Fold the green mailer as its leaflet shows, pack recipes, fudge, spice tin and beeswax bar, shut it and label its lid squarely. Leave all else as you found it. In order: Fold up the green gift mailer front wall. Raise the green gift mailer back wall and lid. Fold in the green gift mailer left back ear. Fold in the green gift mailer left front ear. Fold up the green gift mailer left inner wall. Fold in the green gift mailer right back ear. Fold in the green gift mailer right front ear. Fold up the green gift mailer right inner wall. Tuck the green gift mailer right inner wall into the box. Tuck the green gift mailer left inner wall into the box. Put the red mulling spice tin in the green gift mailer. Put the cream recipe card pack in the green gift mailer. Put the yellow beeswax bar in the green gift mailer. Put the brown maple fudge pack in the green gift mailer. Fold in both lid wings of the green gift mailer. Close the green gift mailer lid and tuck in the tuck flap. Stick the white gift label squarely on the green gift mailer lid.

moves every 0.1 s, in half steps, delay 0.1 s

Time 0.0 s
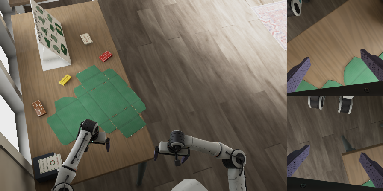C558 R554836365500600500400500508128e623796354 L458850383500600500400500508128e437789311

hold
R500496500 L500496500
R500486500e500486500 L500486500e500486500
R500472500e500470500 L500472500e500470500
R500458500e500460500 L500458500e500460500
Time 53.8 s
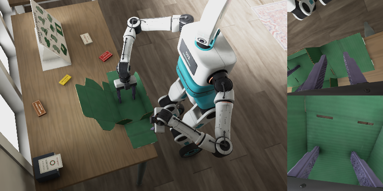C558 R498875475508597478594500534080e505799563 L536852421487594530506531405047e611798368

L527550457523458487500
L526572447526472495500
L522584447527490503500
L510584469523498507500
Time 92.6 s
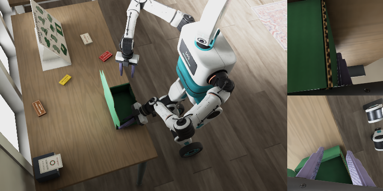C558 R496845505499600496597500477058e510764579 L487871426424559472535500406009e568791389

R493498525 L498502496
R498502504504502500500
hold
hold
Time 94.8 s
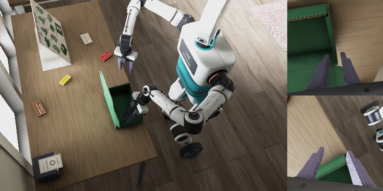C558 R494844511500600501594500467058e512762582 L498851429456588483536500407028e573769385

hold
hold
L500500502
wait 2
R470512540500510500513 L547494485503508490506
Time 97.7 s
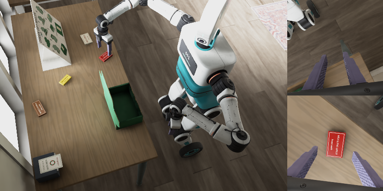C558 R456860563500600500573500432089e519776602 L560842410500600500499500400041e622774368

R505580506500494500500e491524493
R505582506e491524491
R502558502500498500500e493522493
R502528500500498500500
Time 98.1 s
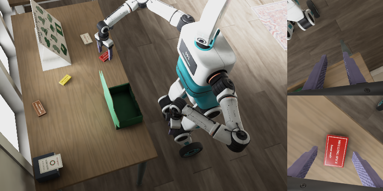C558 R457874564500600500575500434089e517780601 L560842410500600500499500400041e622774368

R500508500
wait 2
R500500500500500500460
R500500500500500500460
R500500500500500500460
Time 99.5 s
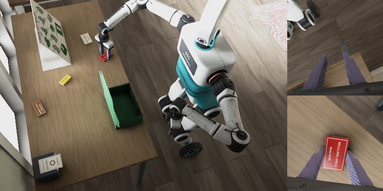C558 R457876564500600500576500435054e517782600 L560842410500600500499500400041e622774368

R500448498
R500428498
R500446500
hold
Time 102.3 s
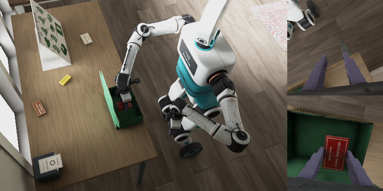C558 R494850451500600501536501407054e515771521 L560842410500600500499500400041e622773368

hold
hold
hold
R500542502
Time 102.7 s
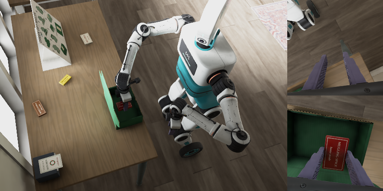C558 R494850451500600500536500407054e515771522 L560842410500600500499500400041e622774368

R500586500
R500604500
R500594500e502546486
R500570502e503534490 Le498492502
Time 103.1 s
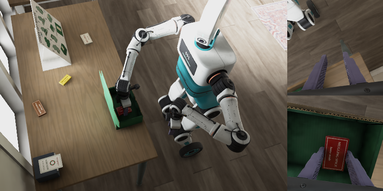C558 R494867451501600500536500407054e514779520 L560842410500600500499500400041e622774368

R500544500500502502514
R500522500500502502512
R500508500500500500500
hold
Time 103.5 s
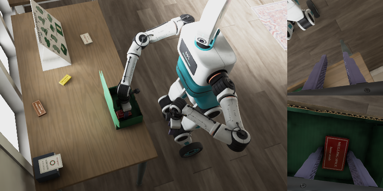C558 R494876451500600501535501406068e515785519 L560842410499600500499500400041e622773368

R498492500
R500450500
R500404500
R500382500e502428514
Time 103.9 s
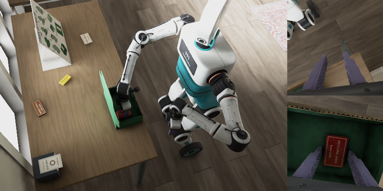C558 R494869451500600500535500406066e515783520 L560842410500600500499500400041e622773368

R500390500
R500432500
R500476500
hold
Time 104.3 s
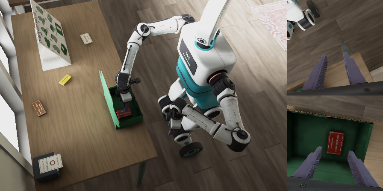C558 R494850451500600500535500406066e515770522 L560842410500600500499500400041e622773368

hold
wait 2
R500502502
hold
hold
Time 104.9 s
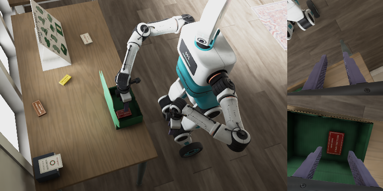C558 R494850451500600500535500406066e515771522 L560842410499600500499500400041e622773368

hold
R504500554500510500506
R509500610500520500511
R509498634500524500500e469454632
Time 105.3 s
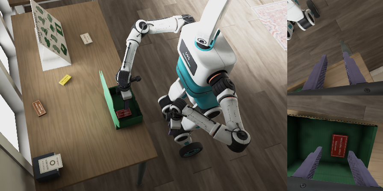C558 R494850459500600501530501405066e513769526 L560842409499600500499500400041e622773368

R511498634500524500517
R513498631502524498500
R511500632502524498505
R511500634502524498500e514482621
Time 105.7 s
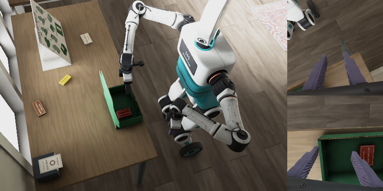C558 R497850487500600500513500401088e508761555 L560842410499600500499500400041e622773368

R511500634502524500505e524484622
R513498631502524500500e532496623
R511498632502524498503e542504622
R511500634502526498500e553520625
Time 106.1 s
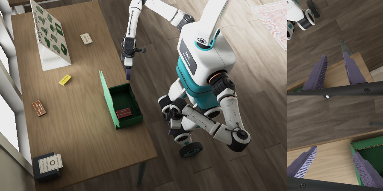C558 R499850515499600499496499400096e513759582 L560842410499600500499500400041e622773368

R511500634502524498500e561546626
R513500631502524500500e573560622
R511500632502524500500e583568609
R511500634504524500500
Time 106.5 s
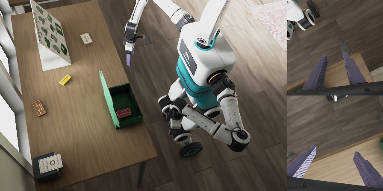C558 R502850543500600499478499403096e527767609 L560842410499600500499500400041e622773368

R511500634504524500500
R511500634502524500500
R511500634502524498500
R511500634504524498500
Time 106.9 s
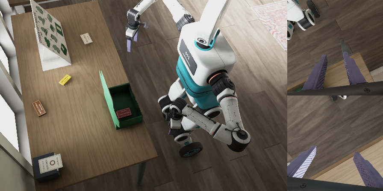C558 R504849571500600499461499408096e549784628 L560842410499600500499500400041e622773368

R511500632504524500500
R513500631504526500500
R512500625502524500500
R507500580502514500500
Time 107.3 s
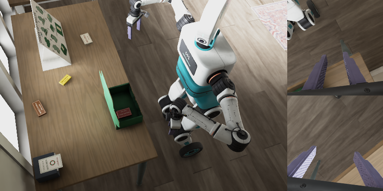C558 R506849599500600499445499417096e569797634 L560842410499600500499500400041e622773368

R503500530
hold
hold
B501500501
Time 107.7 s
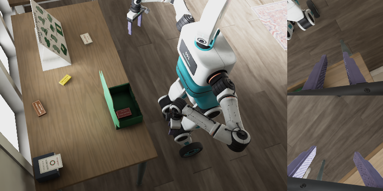C558 R507849606500600500442500419096e574799634 L560842410500600500499500400041e622773368

B506500509
B515500523
B526501539
R496500496 L500502498 B535502553
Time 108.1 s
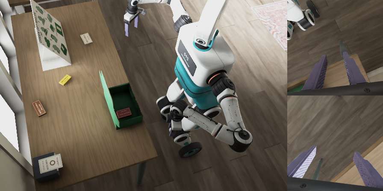C558 R499849599500600500445500416096e568799632 L560842406499600500503500400041e624773367

B541502563
B544502567
B544503567
B541503563
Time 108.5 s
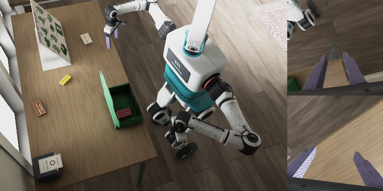C558 R466849568500600500462500407096e530799615 L564842390499600500522500402041e633773364

B535502554
B526501541
R502500502500500500500 B516501526
R502500504 B506500511
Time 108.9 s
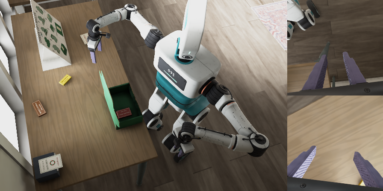C558 R445849539501600500476501403096e499799593 L568842378499600500536500407041e642773363

L500500500
R500500504
hold
hold
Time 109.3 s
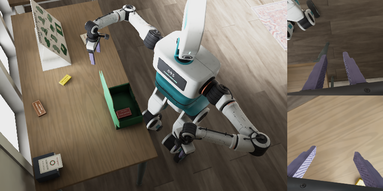C558 R445849539501600500477500403096e496799590 L569842378499600500537500407041e643773363

L500500500
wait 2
R497502508500504500500
R479508549500520500500e519494512
R461516595500536500500e532500516
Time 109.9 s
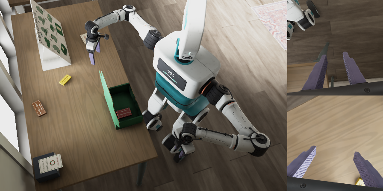C558 R445849539500600500476500403096e496799591 L569842378500600500537500407041e643773363

R453520618500544500500e530506513
R452520620500546502500e521508508
R453520618502546502500e508504503
R452520620502546502500
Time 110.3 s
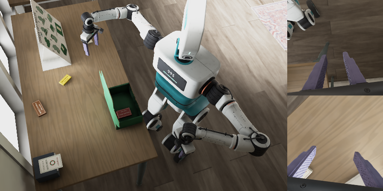C558 R435853562501600500448500414096e502799593 L569842378499600500537500407041e643773363

R452520620502546502500
R452520620502546502500
R449520619502546502500e466490484
R454518610502544502500
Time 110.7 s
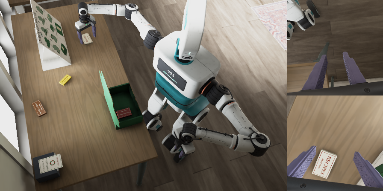C558 R425858588501600499422500437096e499797592 L569842378499600500537500407041e643773363

R470510570502528502500
hold
R496500502
hold
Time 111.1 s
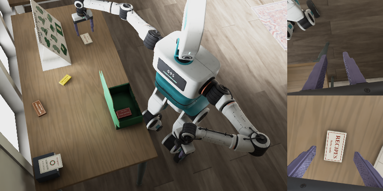C558 R419860603501600499411500455096e492795589 L569842378499600500537500407041e643773363

R498508500
R500540502
R500574502
R500576504
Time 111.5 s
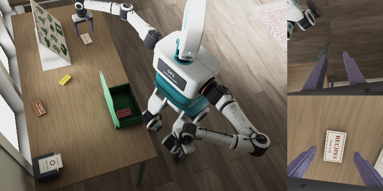C558 R419864603500600500411500455096e492795589 L569842378499600500537500407041e643773363

R500556502
R500528500
hold
R500500500
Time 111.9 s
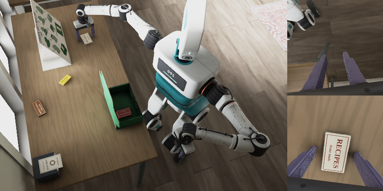C558 R419876604500600500411500455096e491796588 L569842378499600500537500407041e643773363

R502500500500500500460
R502500500500500500460
R500500500500500500460
hold
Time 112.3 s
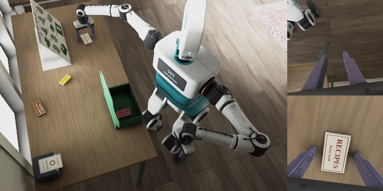C558 R419876604500600500411500455090e492796589 L569842378500600500537500407041e643773363

R500500500500500500466
hold
hold
hold
hold
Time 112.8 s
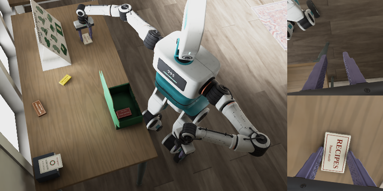C558 R419876604500600500411500455059e492796589 L569842378500600500537500407041e643773363

hold
hold
R500490500
R500476500
R498448500e508500503
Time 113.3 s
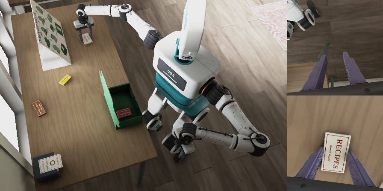C558 R419876604500600500411500455059e492796589 L569842378500600500537500407041e643773363

R500428498e506500503
R500448498
R500482500
hold
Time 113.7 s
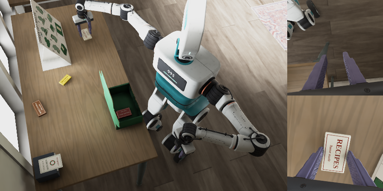C558 R419864603500600500411500455059e493796589 L569842378499600500537500407041e643773363

hold
R525488457500482500500
R549476416500466500500
R561470398500458500500
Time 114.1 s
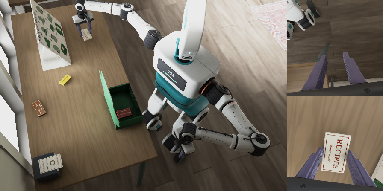C558 R421863600500600500413500450059e495797591 L569842378500600500537500407041e643773363

R562472394498456498500e548518517
R562472392498458498500e535518510
R562470392498458498500e523494509
R562470394498456496500e515474510
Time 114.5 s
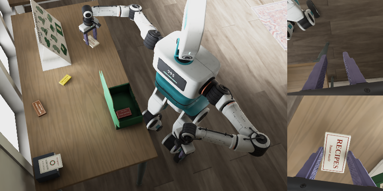C558 R434857578499600501433500426059e507801595 L569842378500600500537500407041e643773363

R564472392498456496500e507472507
R562476390498456498500
R562478390498458498500
R560482390498458496500
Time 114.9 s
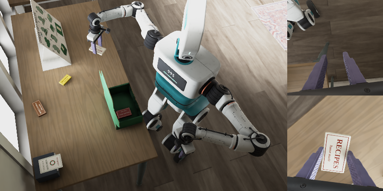C558 R447851555499600501460501408059e509796596 L569842378500600500537500407041e643773363

R560488388498458496500e458492487
R557494387498458498500e443490476
R557496387500458498500e430484470
R557498387500460498500
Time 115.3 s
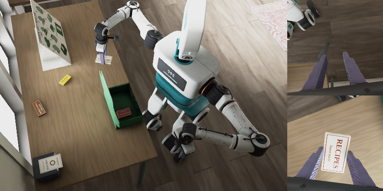C558 R460848531499600501490500400059e500793593 L569842378500600500537500407041e643773363

R557500385498462498500
R555502385498466498500
R553502383498470498500
R551504381498478498500
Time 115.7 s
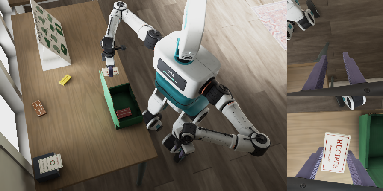C558 R472848507499600501518501402059e480786581 L569842378500600500537500407041e643773363

R548504380498484498500
R547504380498486498500e428462363
R543504384496488498500e448468365
R529502424e474480412
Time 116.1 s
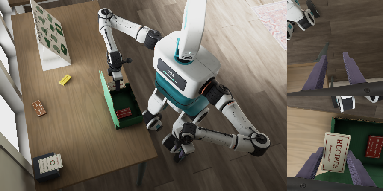C558 R482849482500600501532501405059e461778553 L569842378500600500537500407041e643773363

R513502470498498498500
hold
R500500500
hold
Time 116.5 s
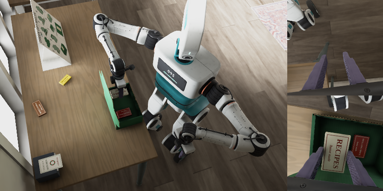C558 R486849472500600500535500406059e458776542 L569842378500600500537500407041e643773363

hold
R500498498
hold
hold
hold
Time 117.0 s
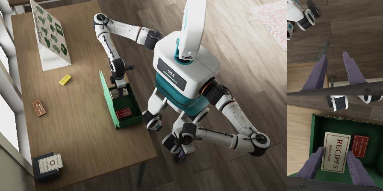C558 R486849472500600500535500406059e457776541 L569842378500600500537500407041e643773363

R500542500
R500586500
R500606502
R500598502
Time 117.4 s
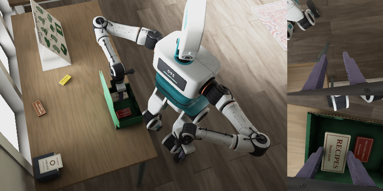C558 R486861472500600501535500406059e457780540 L569842378500600500537500407041e643773363

R502574500
R500546500498500502514
R500522500
hold
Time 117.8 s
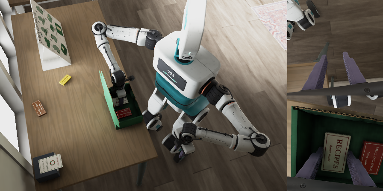C558 R486875472500600500535500406059e456787538 L569842378499600500537500407041e643773363

hold
hold
hold
hold
hold
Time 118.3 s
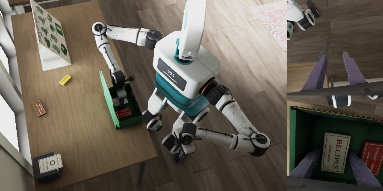C558 R486876472500600500535500406073e456788538 L569842378500600500537500407041e643773363

R498446500e501470508 Le498500500
R498392500e504448520
R500372500e506442521
R499382510
